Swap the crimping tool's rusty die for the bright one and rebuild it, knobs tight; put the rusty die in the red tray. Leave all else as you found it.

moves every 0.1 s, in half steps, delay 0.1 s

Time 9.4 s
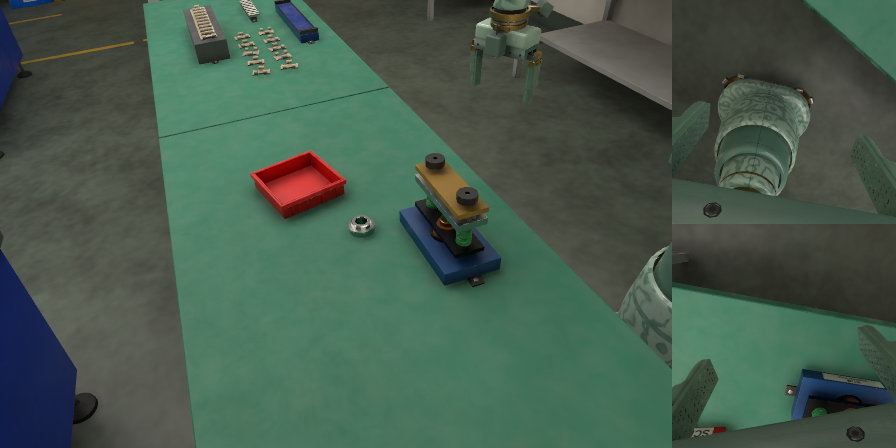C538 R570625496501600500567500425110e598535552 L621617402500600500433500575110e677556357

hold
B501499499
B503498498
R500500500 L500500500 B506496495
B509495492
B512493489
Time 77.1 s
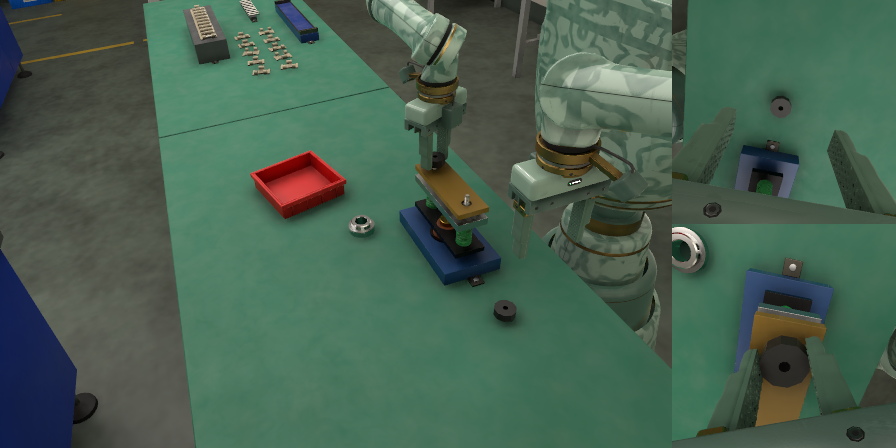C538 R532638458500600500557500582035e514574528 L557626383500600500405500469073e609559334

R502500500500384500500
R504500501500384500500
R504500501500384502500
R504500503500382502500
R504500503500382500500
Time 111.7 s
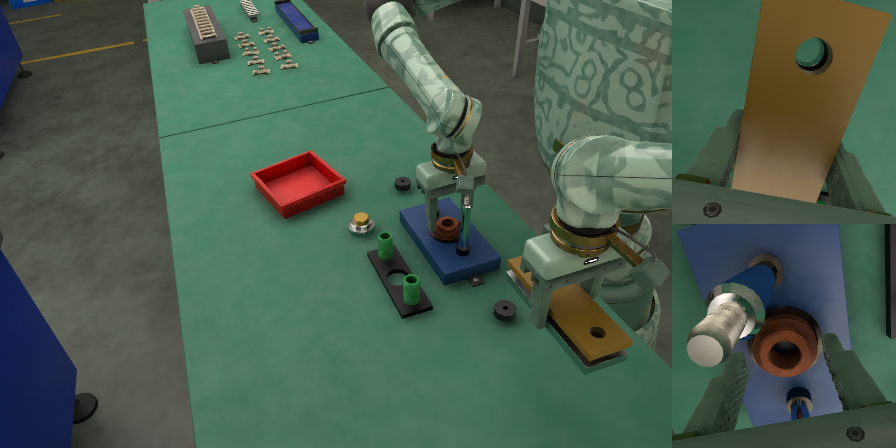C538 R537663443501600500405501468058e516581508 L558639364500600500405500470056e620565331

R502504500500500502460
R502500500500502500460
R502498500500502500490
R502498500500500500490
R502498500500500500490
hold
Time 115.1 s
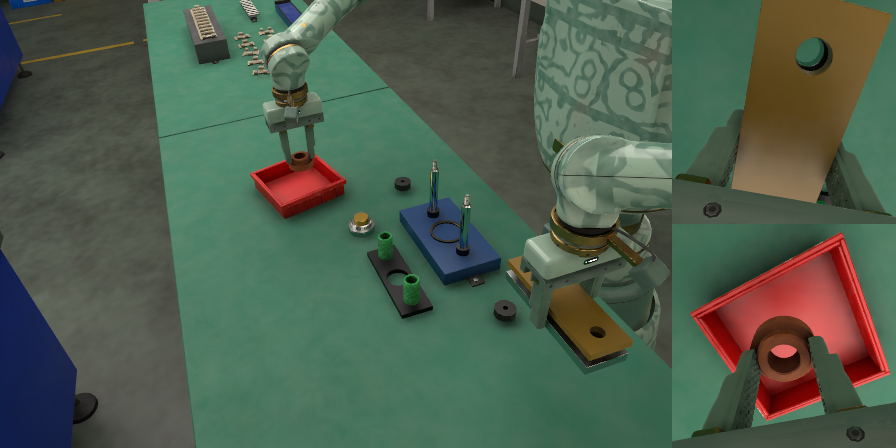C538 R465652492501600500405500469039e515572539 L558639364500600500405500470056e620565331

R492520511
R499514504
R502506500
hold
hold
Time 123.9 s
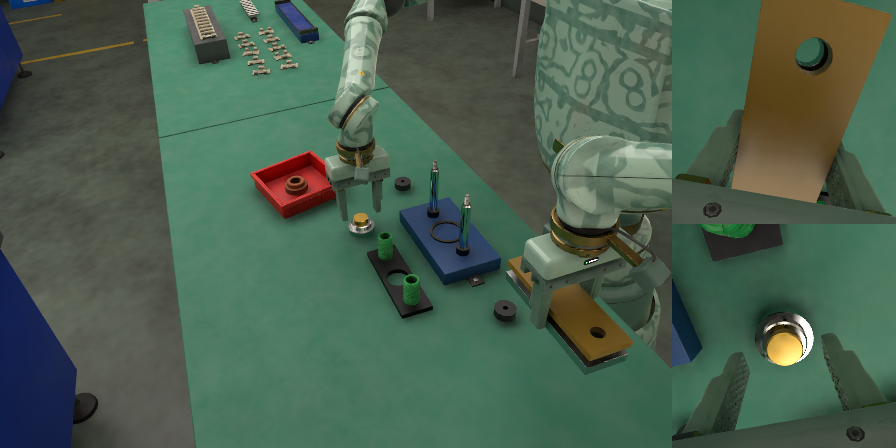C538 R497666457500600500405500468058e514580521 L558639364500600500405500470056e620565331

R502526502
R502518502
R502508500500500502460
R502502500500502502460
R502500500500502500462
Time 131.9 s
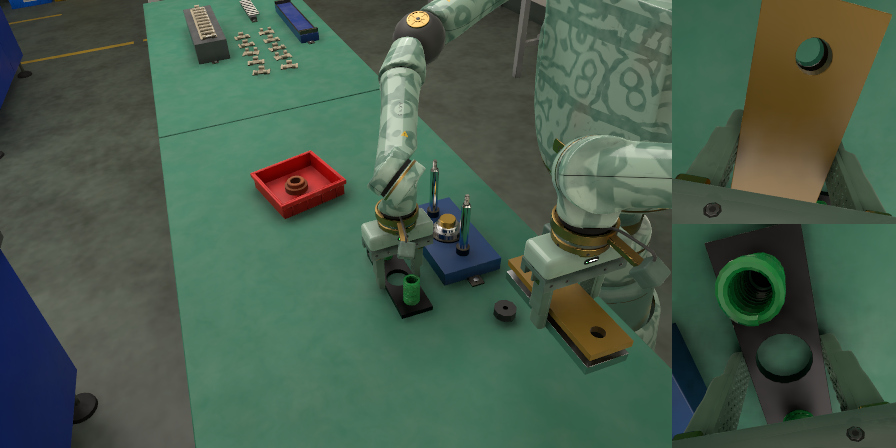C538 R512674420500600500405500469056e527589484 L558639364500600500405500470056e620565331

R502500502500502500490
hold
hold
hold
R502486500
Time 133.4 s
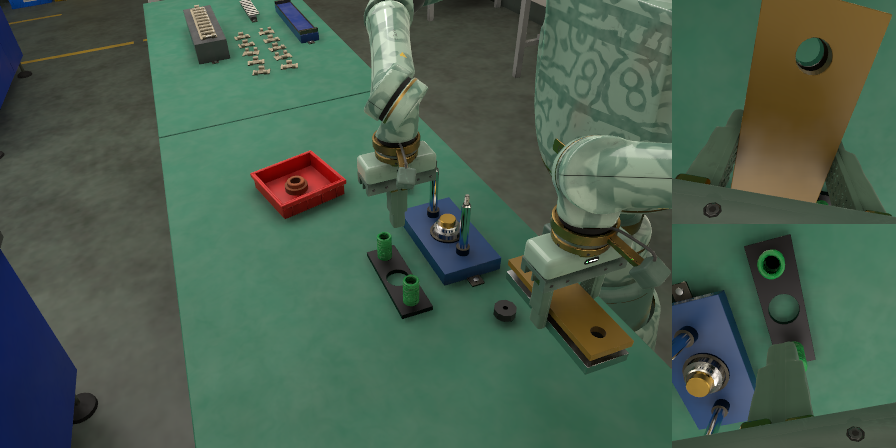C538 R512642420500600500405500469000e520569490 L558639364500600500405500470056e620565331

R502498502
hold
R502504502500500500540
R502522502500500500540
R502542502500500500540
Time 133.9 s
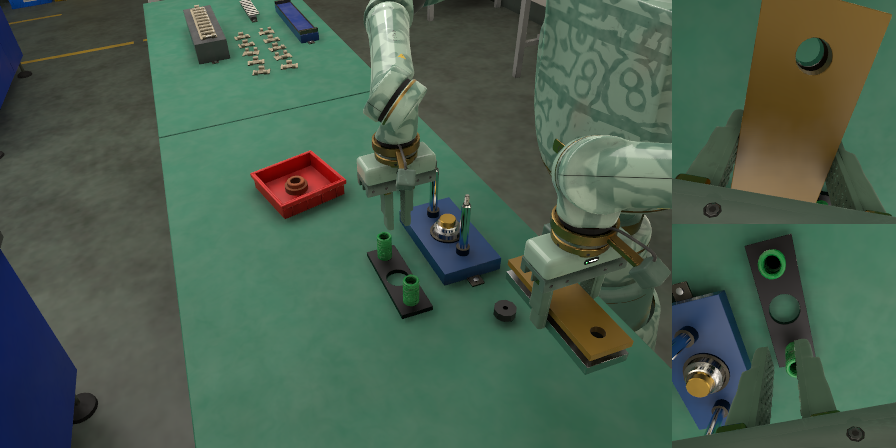C538 R512643420500600500405500469034e520570490 L558639364500600500405500470056e620565331

R500560500500500502532
R500566500
R500554502
R502536502498498500500
R502522502
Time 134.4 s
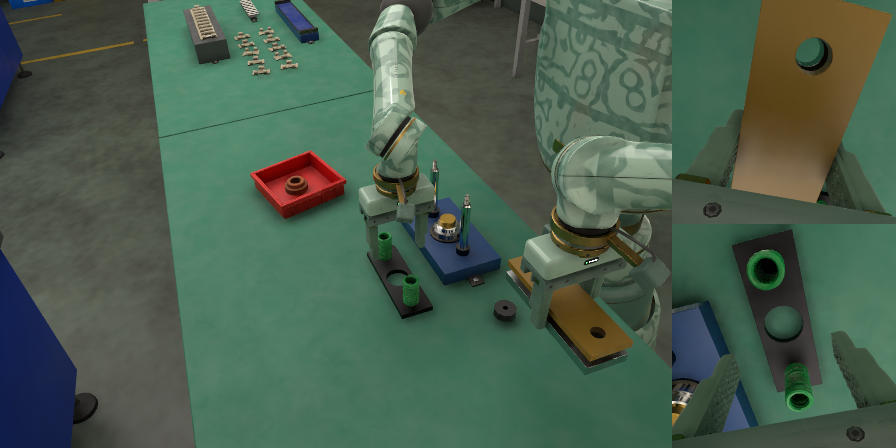C538 R512658420500600500405500469072e522579488 L558639364500600500405500470056e620565331

R502512502
hold
hold
hold
R502518500
R502540500
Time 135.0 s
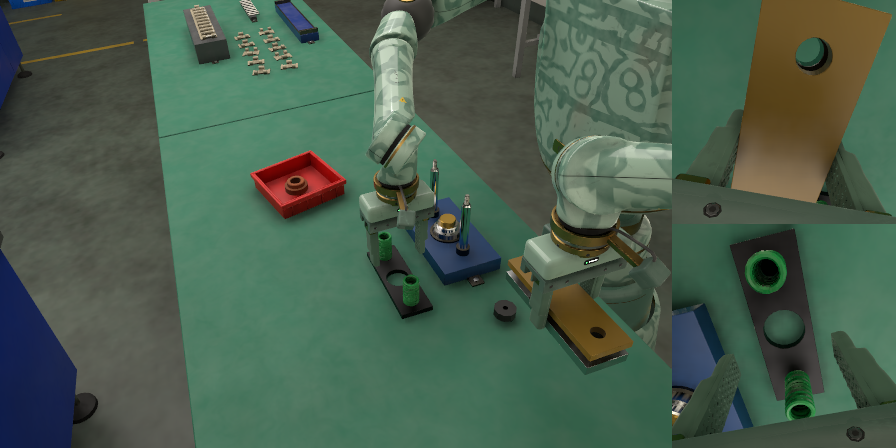C538 R512660420500600500405500469072e523581487 L558639364500600500405500470056e620565331

R502550500
R500546502
R502540502
R502532502
R502520500
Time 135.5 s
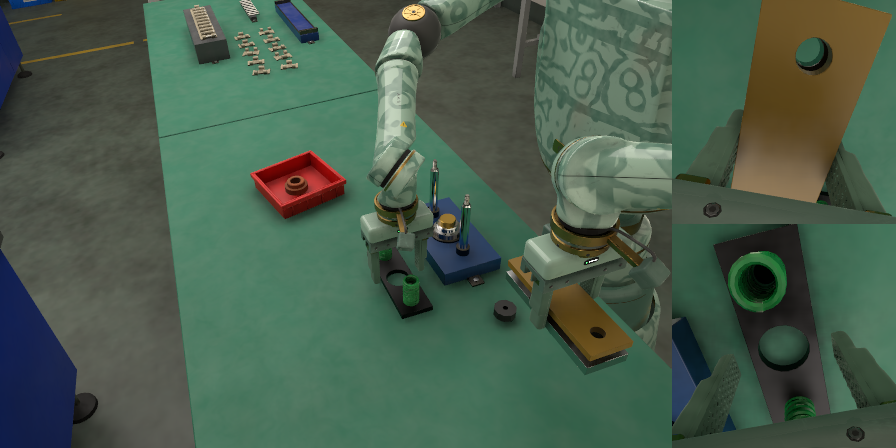C538 R512672419500600500405500469072e526589485 L558639364500600500405500470056e620565331

R502512500500500500460
R502504500500500502460
R502500502500502502460
hold
hold
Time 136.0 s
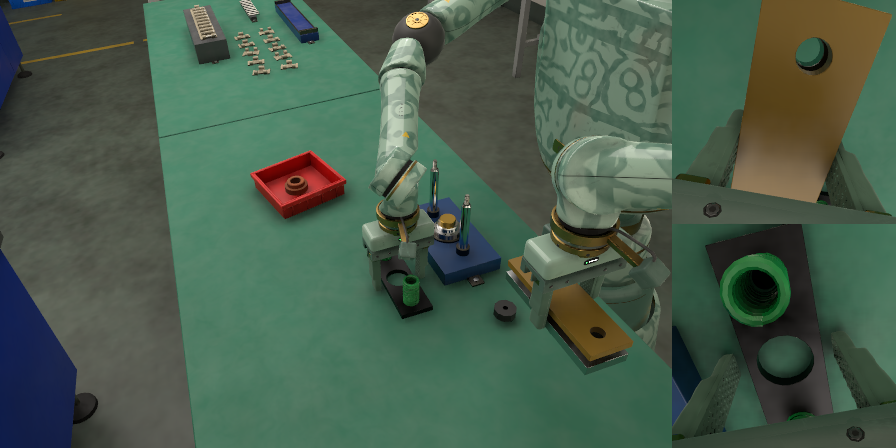C538 R512674419500600500405500469072e527590484 L558639364500600500405500470056e620565331

hold
R502496500500500500460
R502496500500500500490
R502496500500500500490
R502496500500500500490
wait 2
R502482500
R502464500
R500432500500500500500
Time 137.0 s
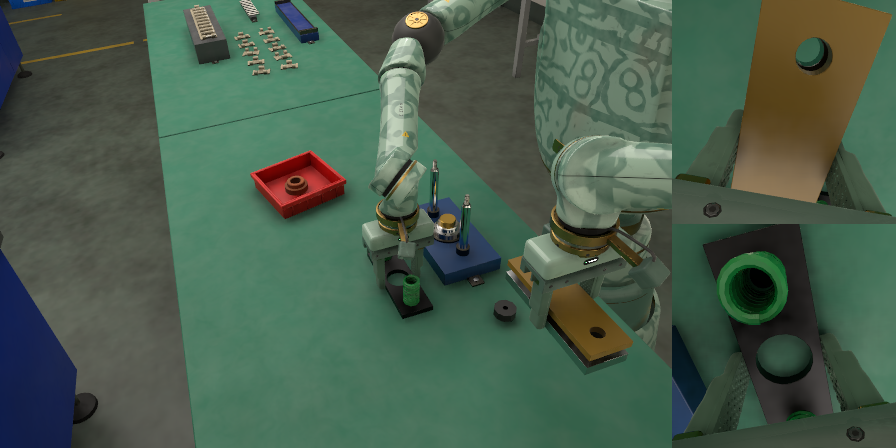C538 R512673419500600500405500469056e526588485 L558639364500600500405500470056e620565331

R502404502
R500386502
R502380500
R502380500
R504382503
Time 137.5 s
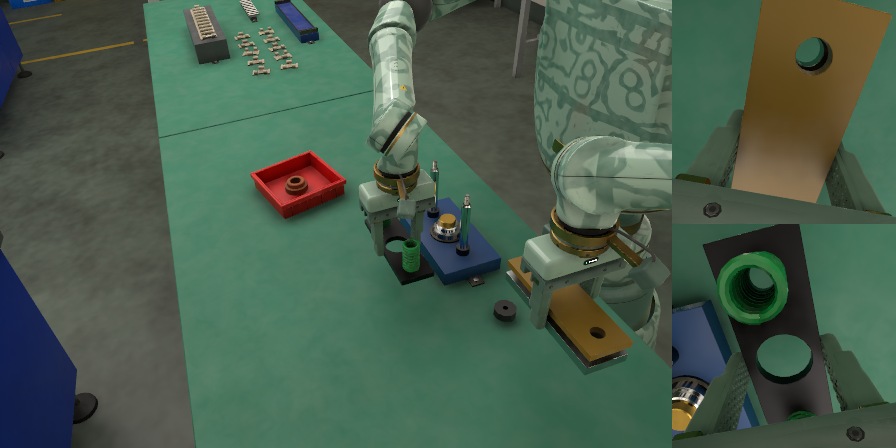C538 R512649419500600500405500469056e521571489 L558639364500600500405500470056e620565331

R512396513
R522410521
R538436534
R552456547e484478550
R562478559e483490556
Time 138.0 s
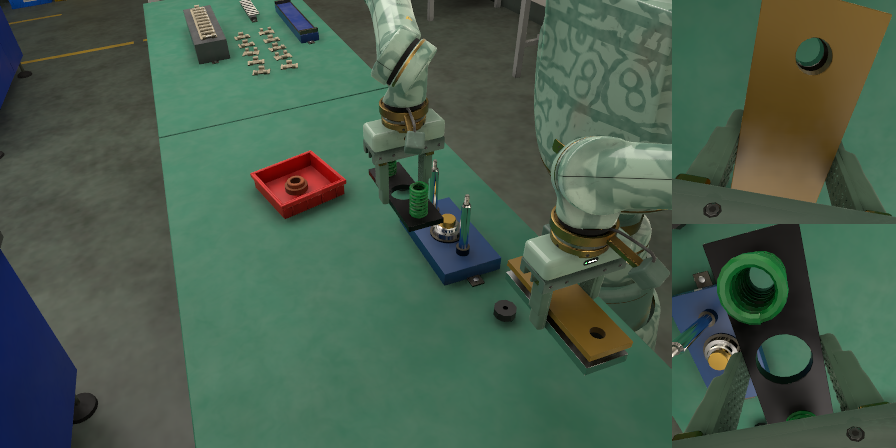C538 R517628424499600500405499469056e518559497 L558639364500600500405500470056e620565331

R567490564
R569496565
R567498560
R555504550
R538512534
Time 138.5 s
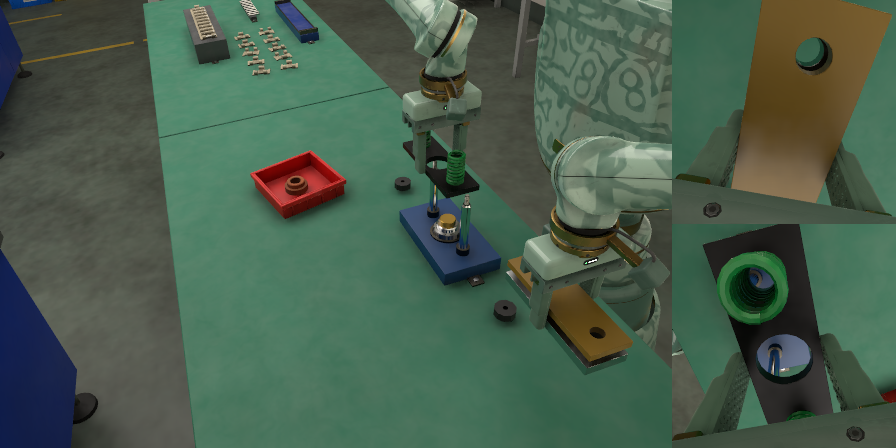C538 R534627440499600500405499469056e515558509 L558639364500600500405500470056e620565331

R521522518
R509526508
R503516505
R502502502
hold
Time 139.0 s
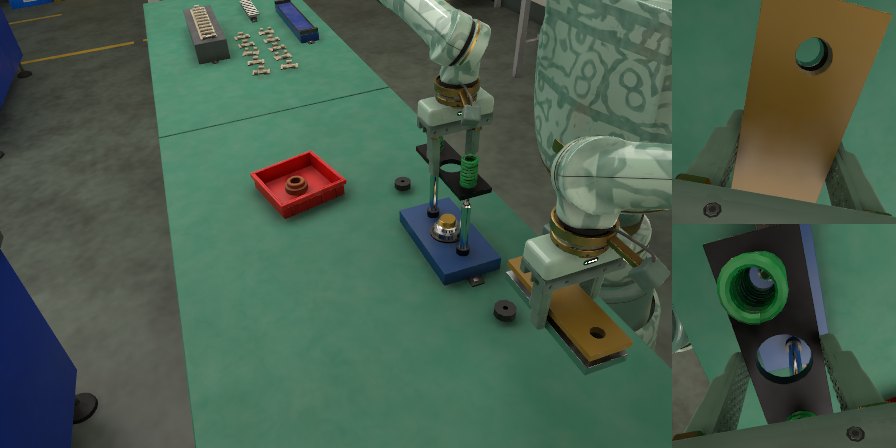C538 R537633443500600500405500469056e514562510 L558639364500600500405500470056e620565331

hold
R502496502
R502500502
R504504503
R504504503
R502504502
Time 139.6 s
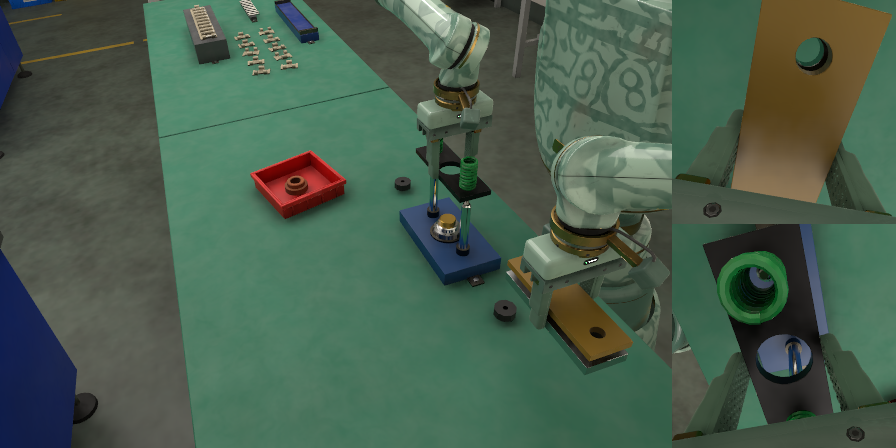C538 R537634443500600500405500469056e514562510 L558639364500600500405500470056e620565331

R502506502
R502506502
R502506500
R502504500
R502506502
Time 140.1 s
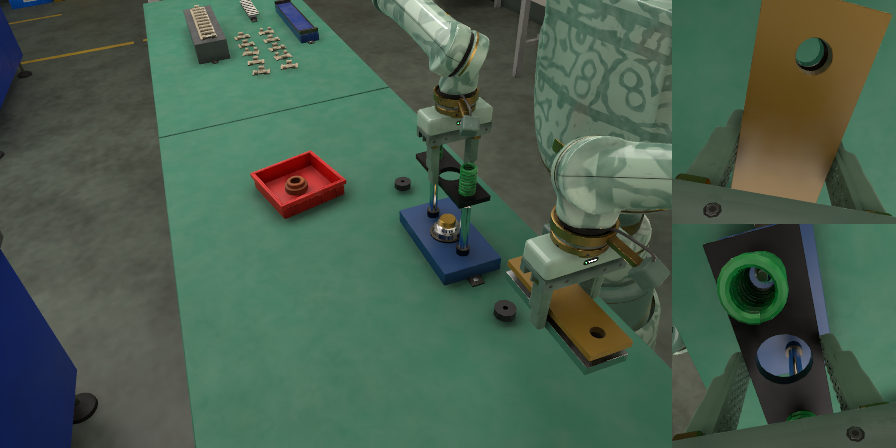C538 R537637443500600500405500469056e514564510 L558639364500600500405500470056e620565331

R502506502
R504506503
R504504503
R502504502
R502506502
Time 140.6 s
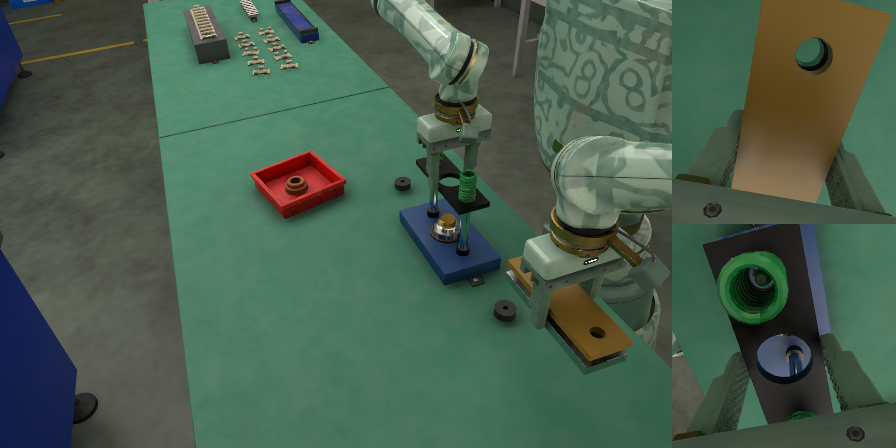C538 R537640443500600500405500469056e514566509 L558639364500600500405500470056e620565331

R502506500
R504506501
R504504501
R502506500
R502506500
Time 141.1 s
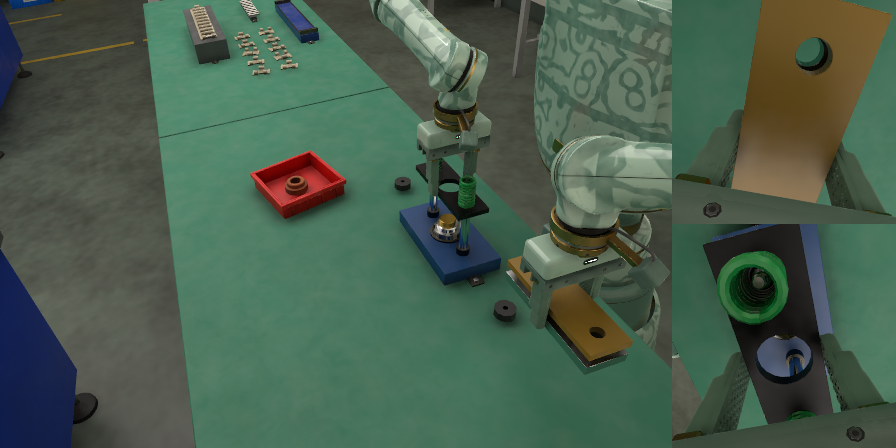C538 R537643443500600500405500469056e514568509 L558639364500600500405500470056e620565331

R502506500
R502506502
R502506502
R502504500
R502500500
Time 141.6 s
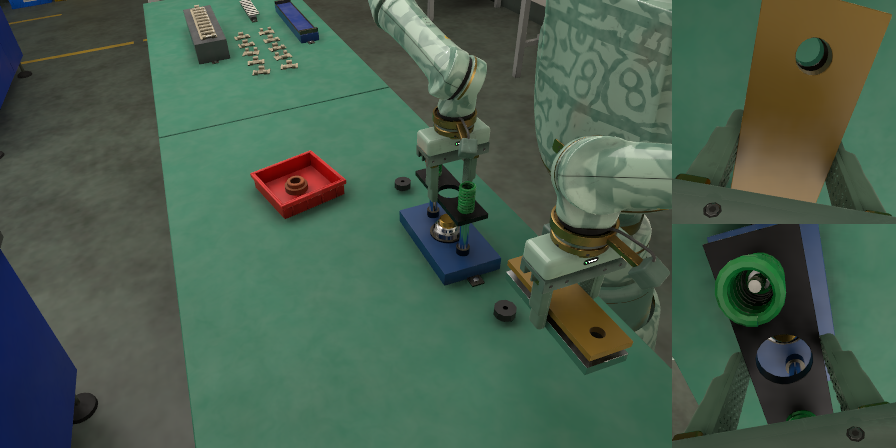C538 R537646443500600500405500469056e514570509 L558639364500600500405500470056e620565331

hold
hold
hold
R504506503
R504518503
R502526502
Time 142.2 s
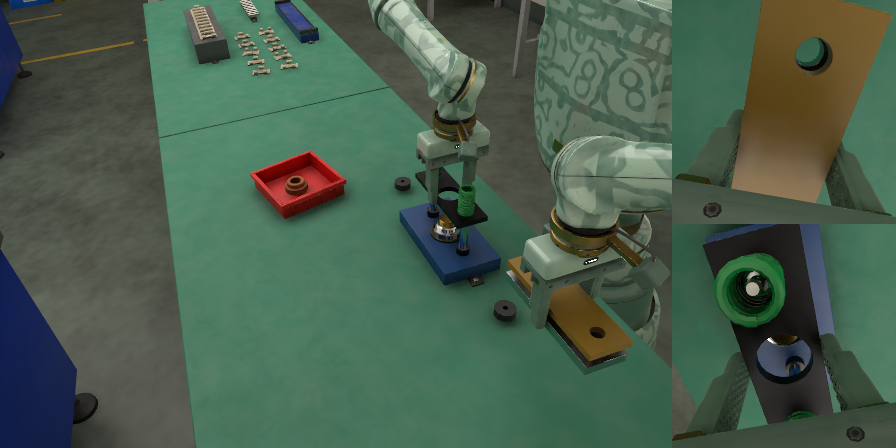C538 R537649443500600500405500469056e515572508 L558639364500600500405500470056e620565331

R502526502
R502528502
R502526502
R502526502
R502524502
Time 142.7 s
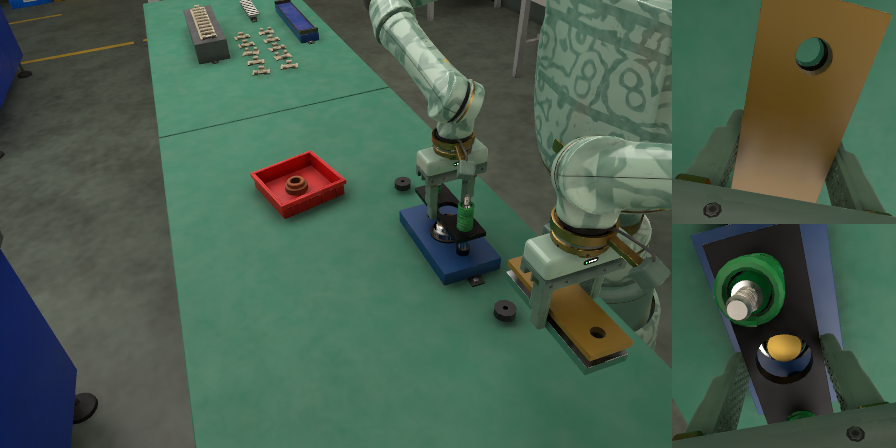C538 R537657443500600500405500469056e515577507 L558639364500600500405500470056e620565331

R502520502
R502514502
R502512502
R502510500
R502504500
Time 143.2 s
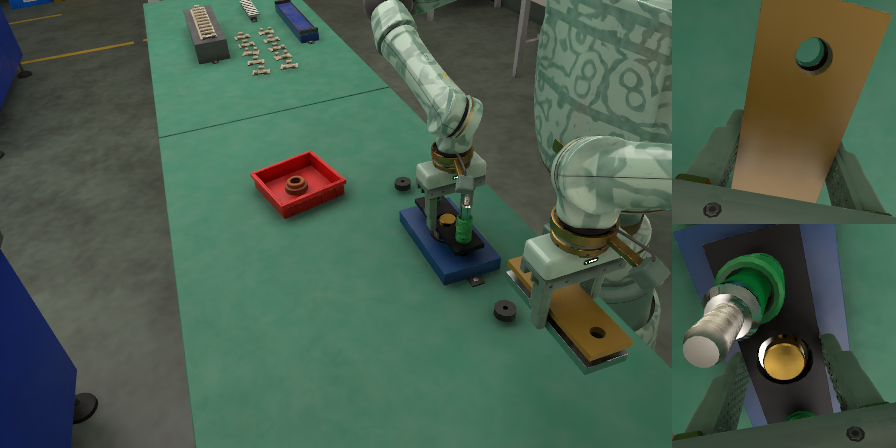C538 R537663443500600500405500469056e516580507 L558639364500600500405500470056e620565331

hold
hold
R502500502500500500516
R502498502
R504494503
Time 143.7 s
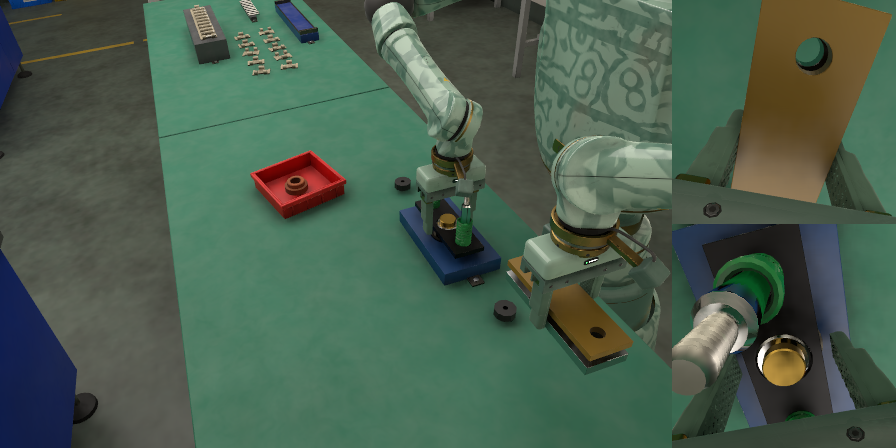C538 R537664443500600500405500469072e516581507 L558639364500600500405500470056e620565331

R502488502
R502472502
R500454502 L502488502
R496438499 L502470502
R487432495500500500480 L501448506
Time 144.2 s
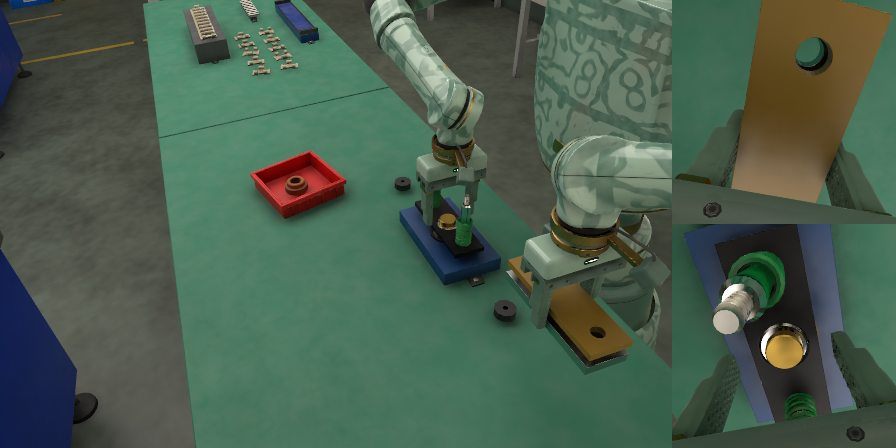C538 R537657443500600500405500469072e515578507 L558639364500600500405500470056e620565331

R465446491 L496428522
R445466487 L490422539
R432486495 L481430564
R425494507 L477442585
R429500539 L474462601
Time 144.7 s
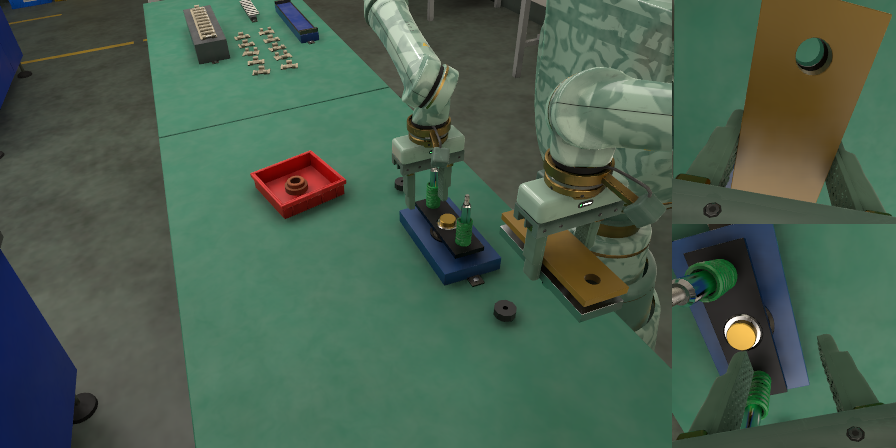C538 R525647441500600500405500469052e514570509 L555623373500600500405500470056e616560332

R436500567 L472476609
R451500590498496500500 L471488613
R469500602500488500500 L472490611
R497500607500476500500 L472492609
R521502610500466500500 L472492611
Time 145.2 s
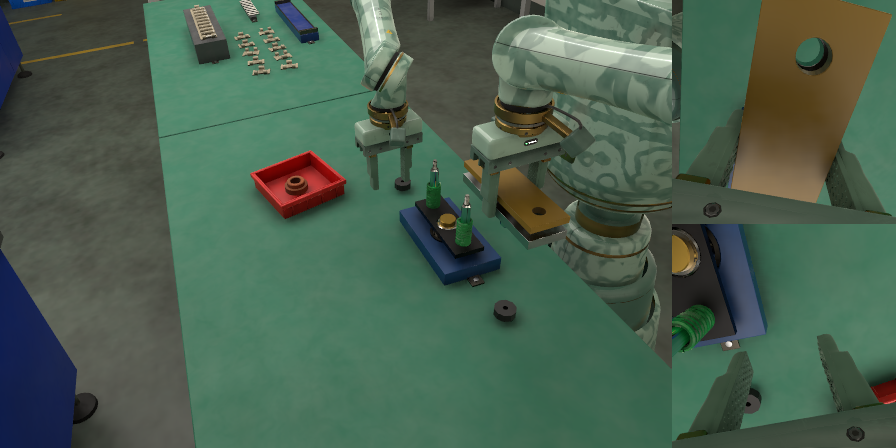C538 R511648461500600500407500464052e513568526 L547620401500600500405500470056e592558341

R536502607500462500500 L472492611
R538504606502460500500 L472492611
R535514593502460500500 L470492610
R530524573502460500500 L471492606
R519538547502460500500 L475496593
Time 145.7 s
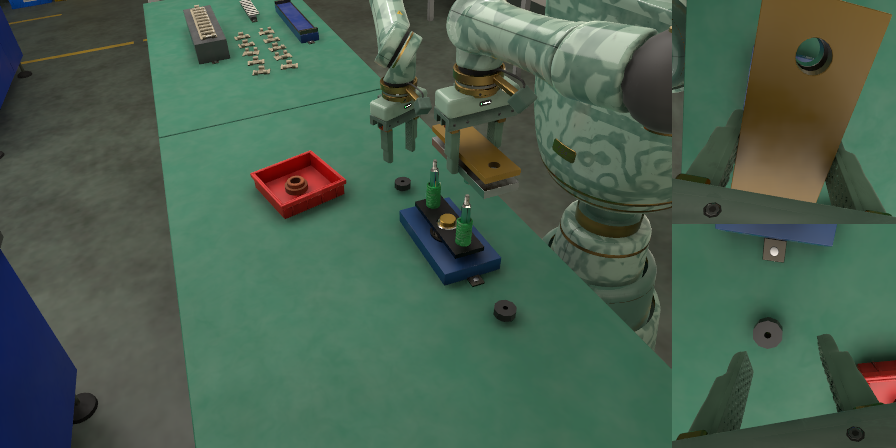C538 R520651488500600500427500431052e520565554 L539620432500600500405500470056e566559365

R510546522500462500500 L482502572
R505546507500468500500 L489516545
R504538501500474500500 L493528525
R502524498502482500500 L498538510
R500512500 L500540502
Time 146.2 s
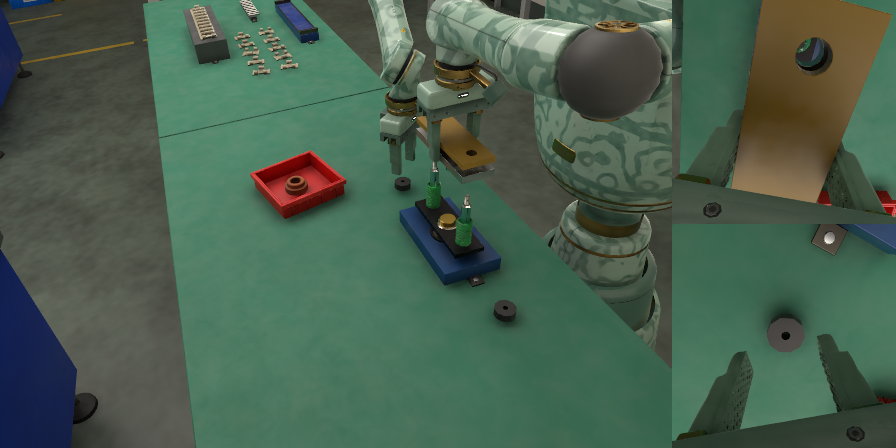C538 R521661491500600500448500415052e520569553 L536627443500600500405500470056e560563375

R502504500500496500500 L502530500
R502500500 L502514500
hold
hold
hold
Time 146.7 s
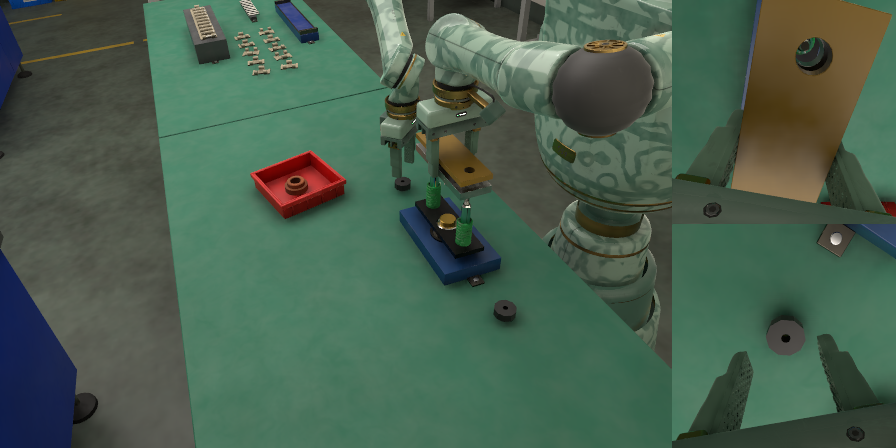C538 R521662491501600500450500414052e520569553 L536633443500600501405500470056e560567376

hold
L502492500
R502500498 L502492498
hold
hold
R502498500
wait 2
L502496500
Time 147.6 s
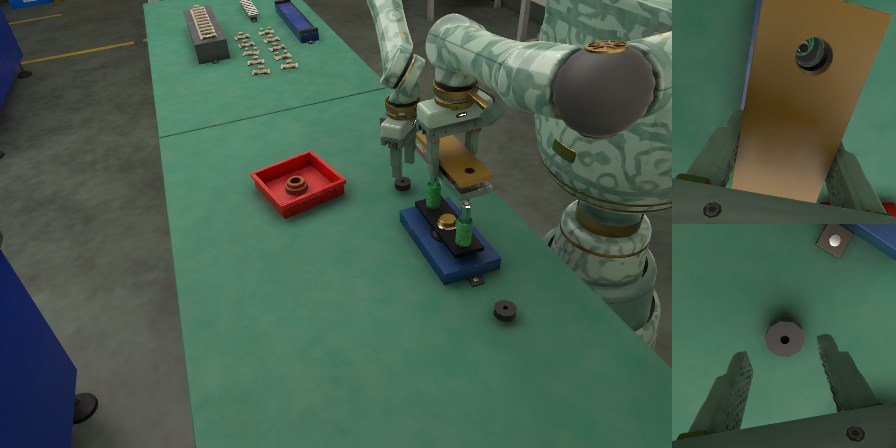C538 R521662491501600500450500414052e519570553 L536633443500600500405500470056e560567375

L502500500498500500500
L502504502
L500504502
L500504500
L502502500
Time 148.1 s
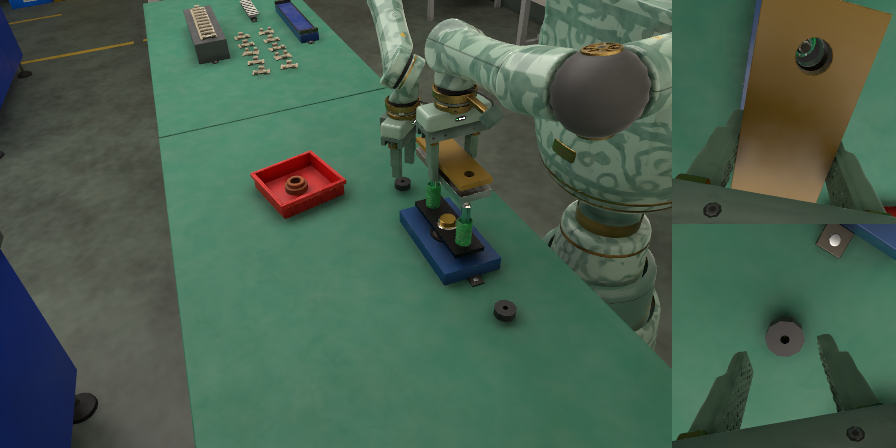C538 R521662491501600500450500414052e519570553 L536635443500600500405500470056e560568376

L502502500
L502502500
L502504500
L504504501
L502502500
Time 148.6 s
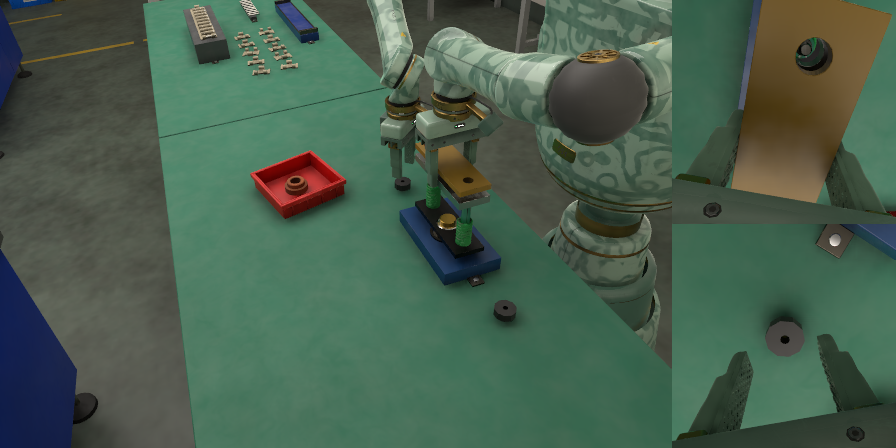C538 R521662491501600500450500414052e519569553 L535638443500600500405500470056e560570376

L502502500
L502502500
L502504500
L502504500
L502504500
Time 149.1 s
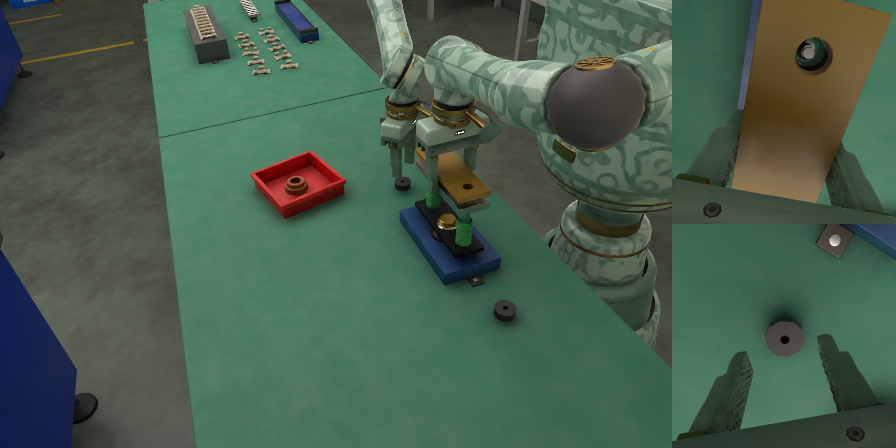C538 R521662491501600500450500414052e519570553 L535642443500600500405500470056e560572377

L502502500
L502502500
L502502500
L502504500
L502504500
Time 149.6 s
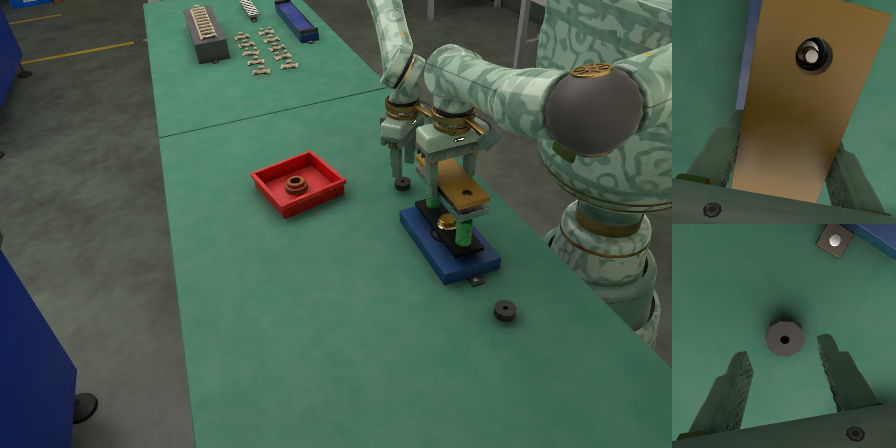C538 R521662491501600500450500414052e519569553 L536645443500600500405500470056e560574377

L502504500
L502502500
L502502500
L502502500
L502502500
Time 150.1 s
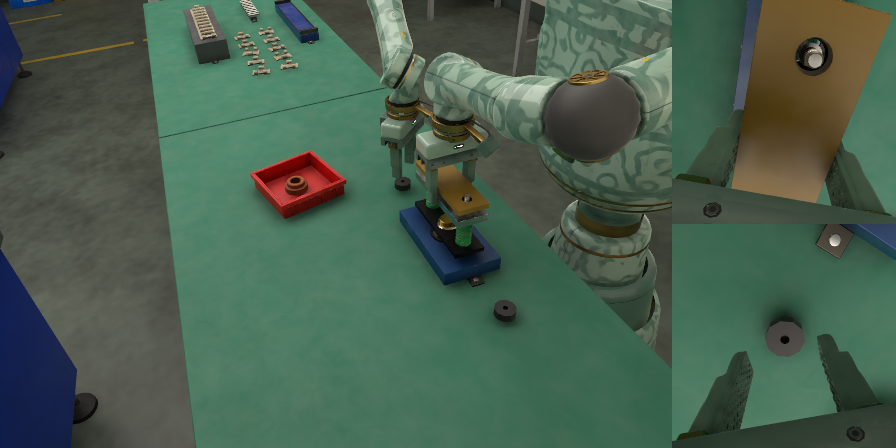C538 R521662491501600500450500414052e519570553 L535648443500600500405500470056e560575377

L502504500
L502502500
hold
hold
R500514500
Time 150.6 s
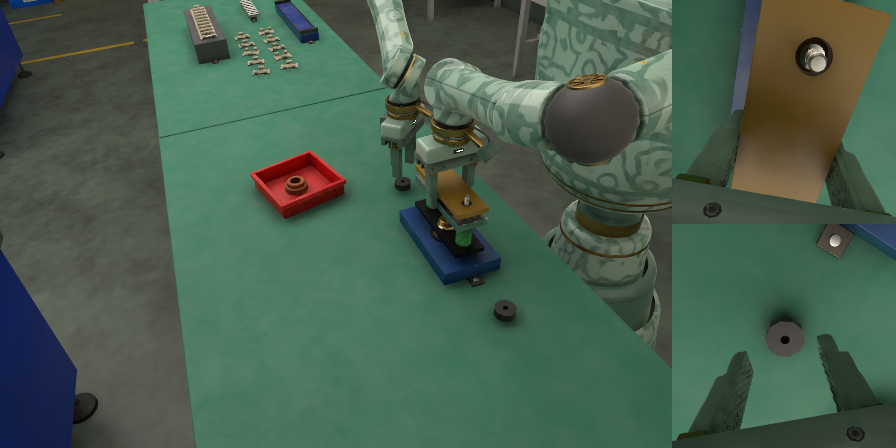C538 R521662491500600500450500414052e519570553 L535650443500600500405500470056e560576377

R500530500500500502500
R500536502
R502534502
R500530500
R502526500
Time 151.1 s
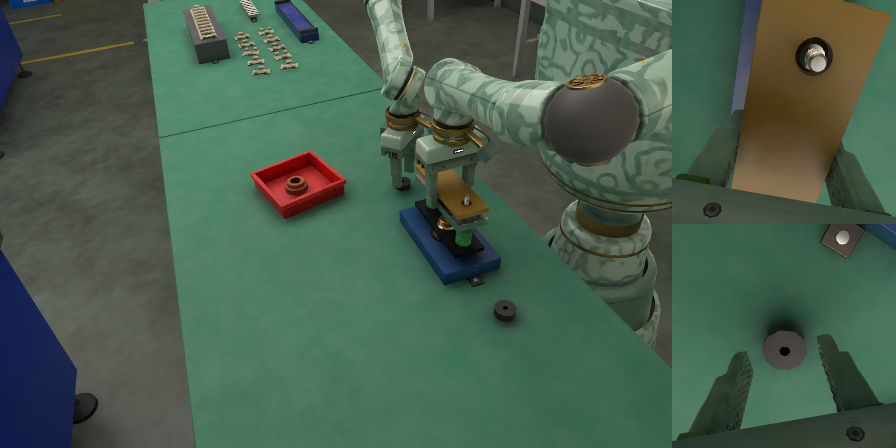C538 R521670491500600500450500414052e519575551 L535650443500600500405500470056e560576377

R500518500
R502510500500500500460
R502502500500502500460
R502500500500502500460
R500500500500502500490
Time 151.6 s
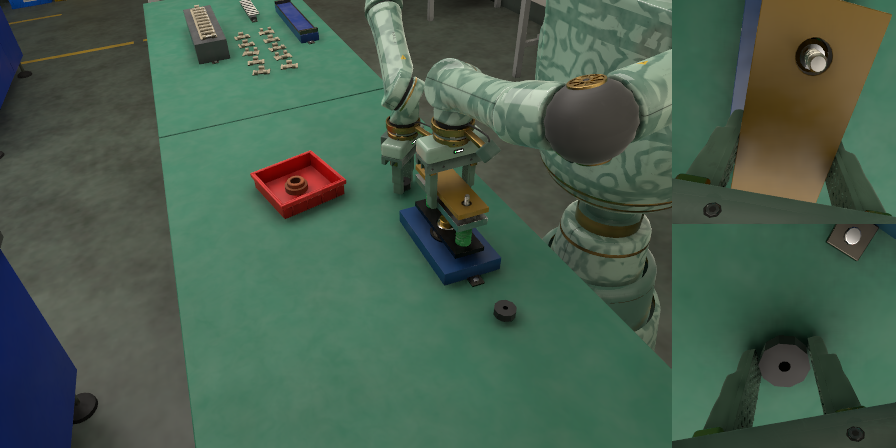C538 R521674491500600500449500414035e519577550 L535650443500600500405500470056e560576377

R500500500500500500490
R500500500500500500490
hold
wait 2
L502500500500500500516
L502498500
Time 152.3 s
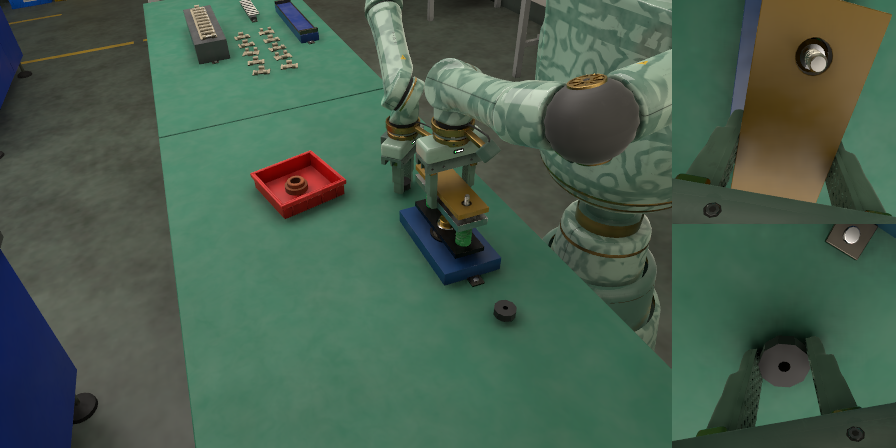C538 R521674491500600500449500414035e519577550 L536650443500600500405500470072e560576377

L502496500
R502496500 L500492500
R502478500 L500474500
R500456500 L502452498
R500426498 L502428498
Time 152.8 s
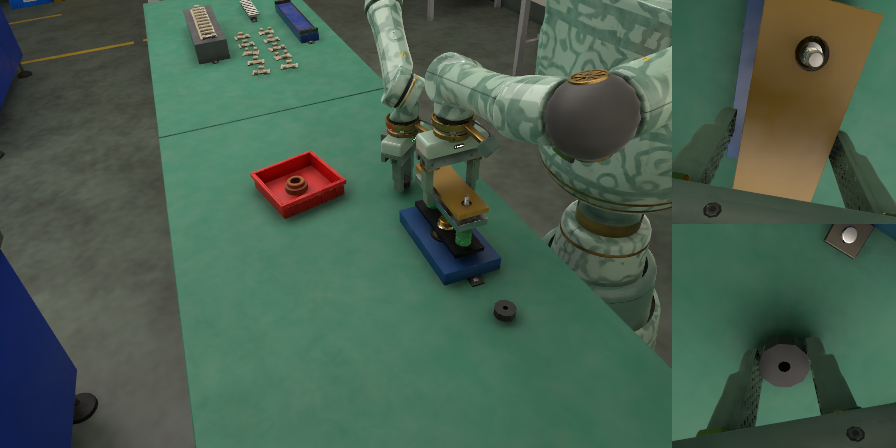C538 R521669491500600500449500414035e519574551 L536644443500600500405500470072e560573377

R502406498500498500500 L500416498500500500480
R502404500500488500500 L504426489500498500500
R502414500500476500500 L509450473500494498500
R502422500500468500500 L518476449500488498500
R502426498502464500500 L525492424500482500500
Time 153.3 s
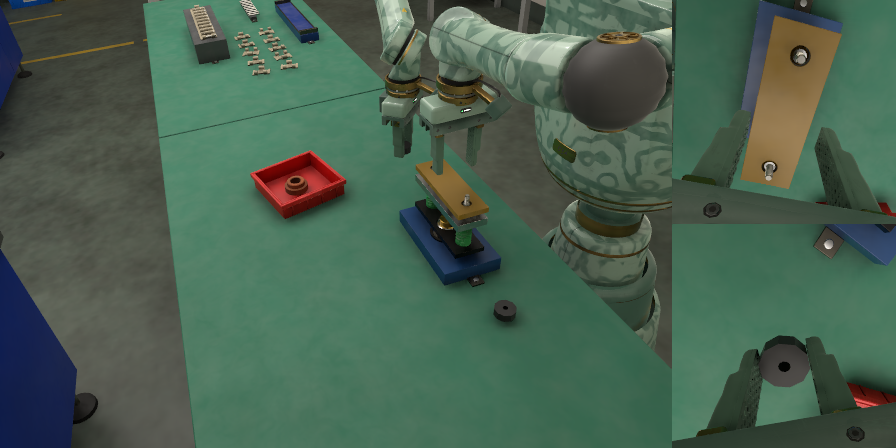C538 R521649491499600499459499409035e521563556 L537629439500600500406500467052e561564373

R503432495502462500500 L533502405500476500500
R504436491502462498500 L537504395498474500500
R507446483500464498500 L538504393498476500500
R509454475500462500500 L537504395498476500500
R513466466500462500500 L534514403500474498500
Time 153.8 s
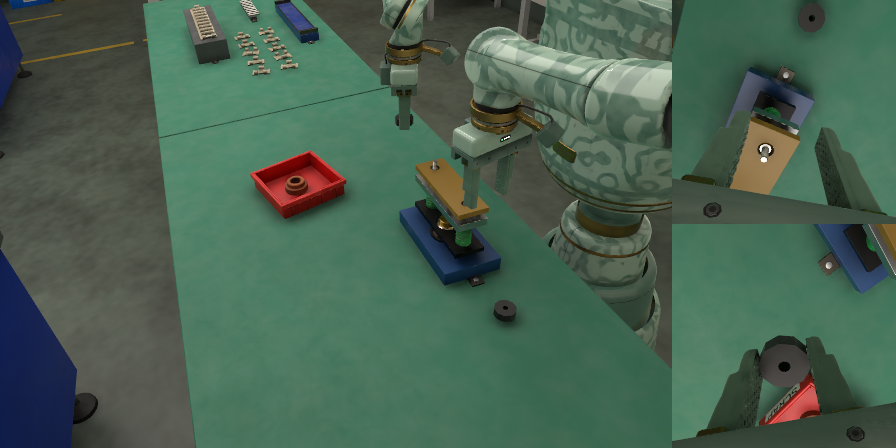C538 R522633489500600500491500400035e523552557 L545630414499600500414500448052e576563352

R515474458500464500500 L529530414500474498500
R516484448500464500500 L522552433498472500500
R520492443500462500500 L515570454498474500500
R523498437500462500500 L509590475500474500500
R523500435498464500500e486488428 L504600491500476500500
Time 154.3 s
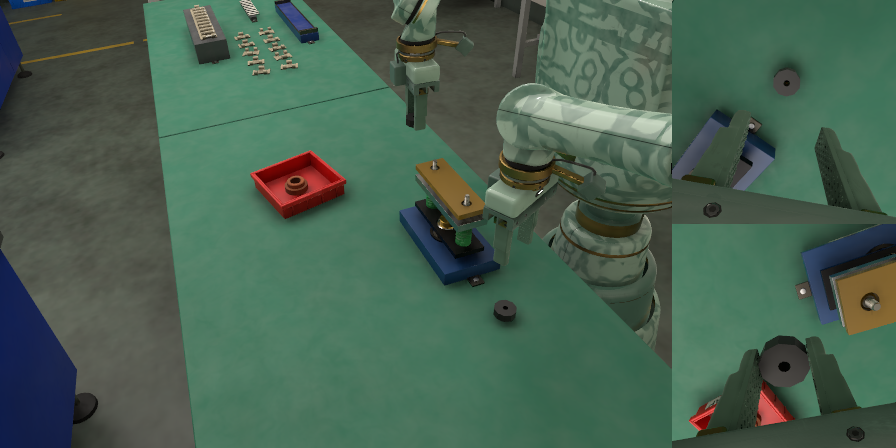C538 R527628474500600500529500404035e518547541 L551645396500600500431500428052e594572340

R524500433498464500500e489492424 L502590498500478500500
R521500437500464500500 L502570500500484502500
R519502447500468500500 L502544500500490502500
R516504458498472500500 L500526502
R511510474498478500500 L500510502500498500500
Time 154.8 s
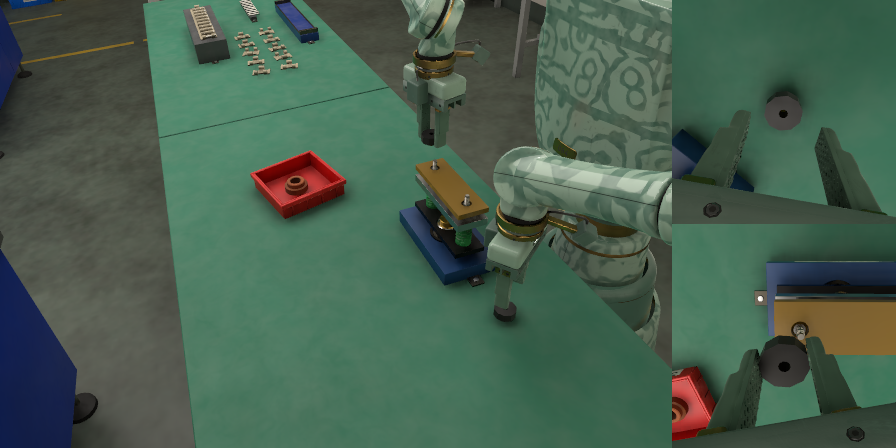C538 R532629460500600500554500416035e516546526 L552661395500600500441500420052e594581341

R505516485500484502500 L500502502
R501516494500490502500
R502510498500494500500
hold
hold
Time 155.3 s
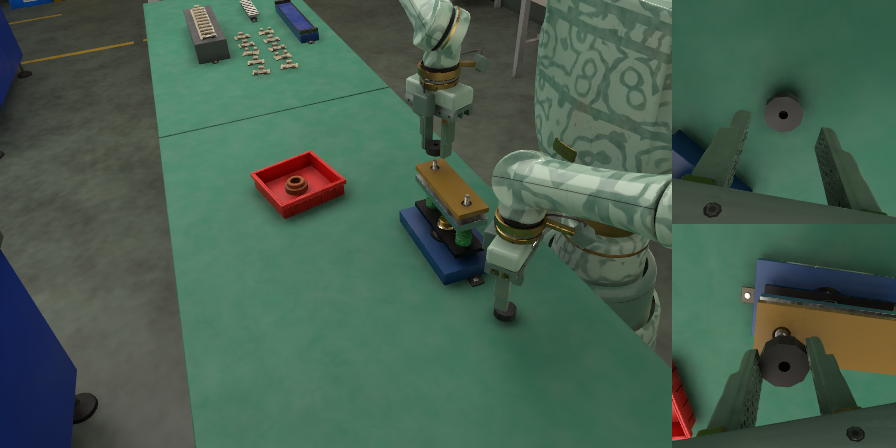C538 R533632457500600500563500422035e516547521 L552662395500600500441500419052e593582342

hold
R500502502
R500508502
R502510502
R502510502
R502510502
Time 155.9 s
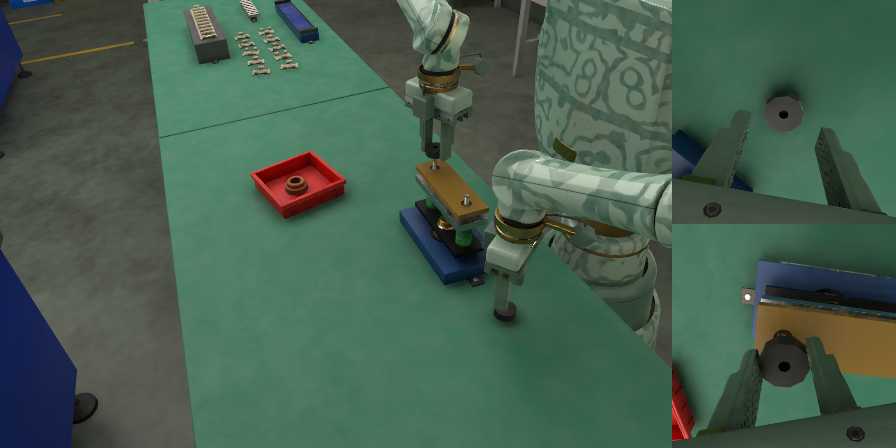C538 R533634458500600500563500422035e515549521 L552662395500600500441500419052e593582342

R500512502
R500512502
R502510502
R502510500
R500510500
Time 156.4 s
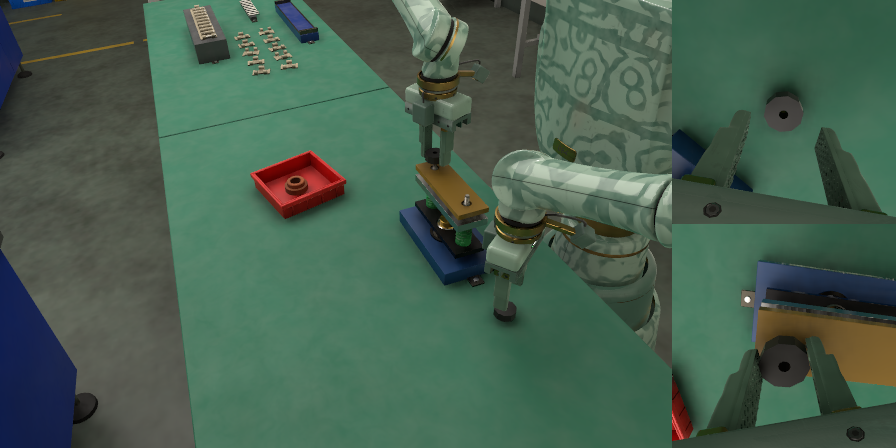C538 R533637458500600500563500422035e515550521 L552662395500600500441500419052e593582342

R500510500
R500508500
hold
hold
R500506500500532500500 L498516502500498500500
